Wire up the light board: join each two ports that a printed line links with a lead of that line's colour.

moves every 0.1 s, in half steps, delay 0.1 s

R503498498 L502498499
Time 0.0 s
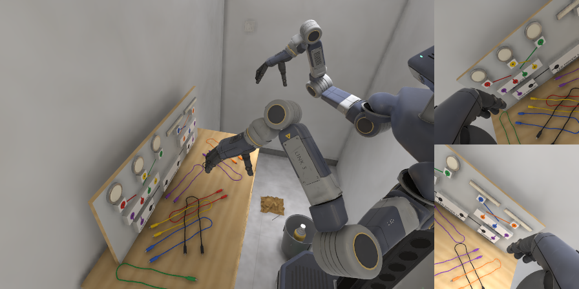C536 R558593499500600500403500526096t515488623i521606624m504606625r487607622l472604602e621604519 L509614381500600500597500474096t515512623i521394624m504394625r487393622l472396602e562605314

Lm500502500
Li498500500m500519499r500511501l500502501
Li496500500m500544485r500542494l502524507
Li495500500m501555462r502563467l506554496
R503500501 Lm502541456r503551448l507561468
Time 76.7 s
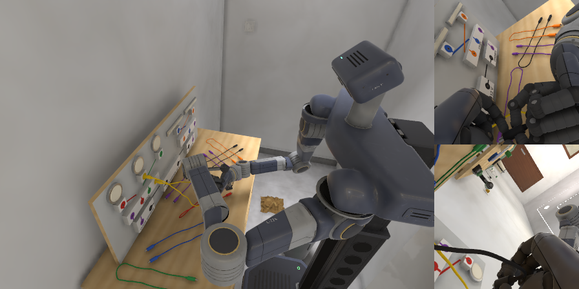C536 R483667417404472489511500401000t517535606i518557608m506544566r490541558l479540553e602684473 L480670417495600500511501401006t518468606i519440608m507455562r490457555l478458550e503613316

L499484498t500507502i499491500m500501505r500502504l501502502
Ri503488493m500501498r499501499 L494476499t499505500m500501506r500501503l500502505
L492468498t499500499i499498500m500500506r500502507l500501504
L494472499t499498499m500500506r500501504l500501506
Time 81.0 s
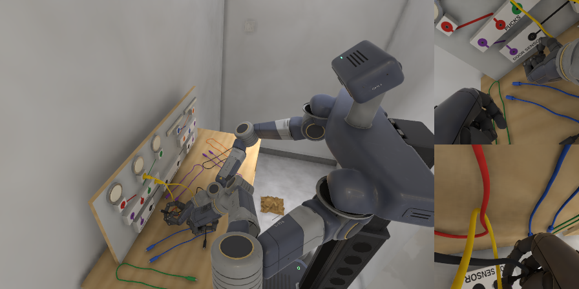C536 R445699407401497515488570430001t517535606i521557608m506545563r490543556l478542551e534646475 L488682374499599486600500494011t517472607i518435608m507457574r490460566l479461559e509604306

R476498507
R472496509
R475496510
R480498506
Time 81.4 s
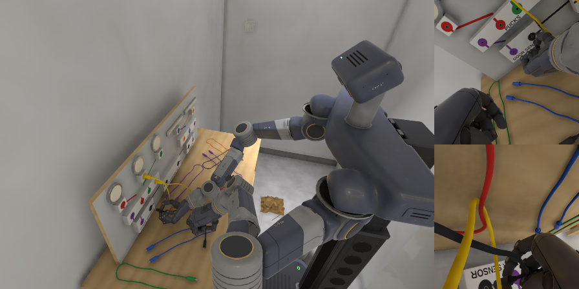C536 R439699408401497515488571430001t517535606i521557608m506545563r490543556l478542551e533645474 L488682374499599486600500494011t517472607i518435608m507457574r490460566l479461559e509604306

R486498505
R489498505
R489498505
R489498505
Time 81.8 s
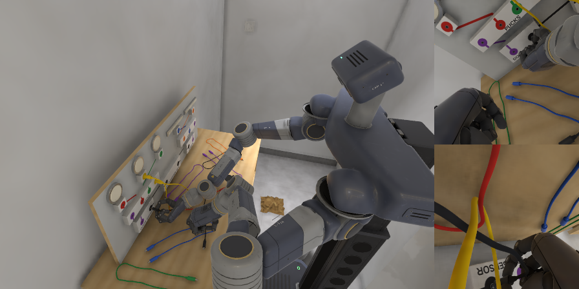C536 R436699409401497515488571430001t517535606i521557608m506545563r490543556l478542551e532645473 L488682374499599486600500494011t517472607i518435608m507457574r490460566l479461559e509604306

R487498509
R485498510
R484496511
R487496509
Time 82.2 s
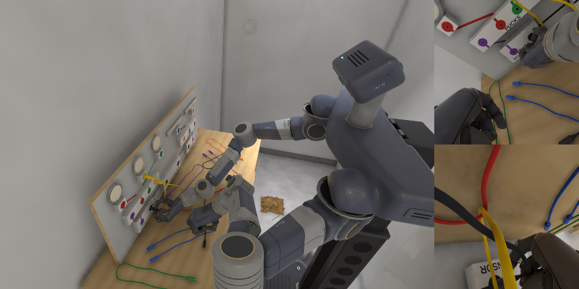C536 R434699410401498514488570430001t516535606i521557608m506545563r490543556l478542551e532644472 L488682374499599486600500494011t517472607i518435608m507457574r490460566l479461559e509604306

hold
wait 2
R499498503
R503498501
R504498499t502508496i499492494m500500502r500499502l501499501
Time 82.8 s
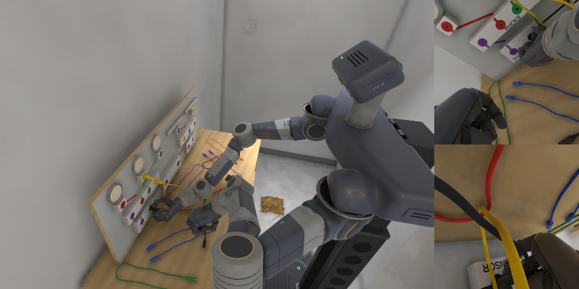C536 R433699410401497515488571430001t516535606i521557608m506545563r490543556l478542551e531644471 L488682374499599486600500494011t517472607i518435608m507457574r490460566l479461559e509604306

R506498498t502500499i498500497m500499507r500499503l501499503
Rt501494500i497507499m500499508r500498508l501498507
R506498498t501493501i498509500r500499505
R512500499t500493501i498508501m500500506
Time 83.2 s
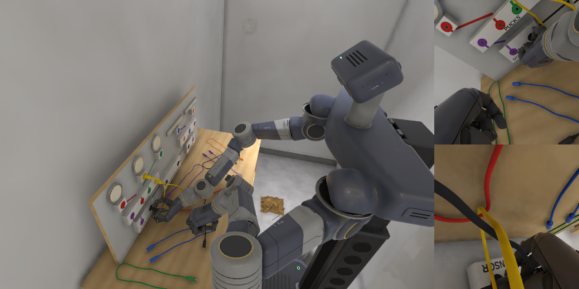C536 R433698410401497515488571430003t517534606i519559607m506543569r490542560l479541554e531644471 L488682374499599486600500494011t517472607i518435608m507457574r490460566l479461559e509604306

R516500499t500497501i499503501m500500502r500500502l500499502
R524498496m500500502
R531498493t500501500i500499500r500500502e503498508
R527498493r500500502
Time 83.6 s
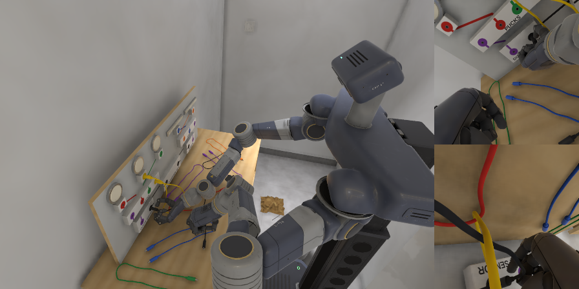C536 R436698409401497515488571430012t517527607i517566608m506543573r490541564l478539559e532645473 L488682374499599486600500494011t517472607i518435608m507457574r490460566l479461559e509604306

R518498497
Rr500499501
R504498499
hold
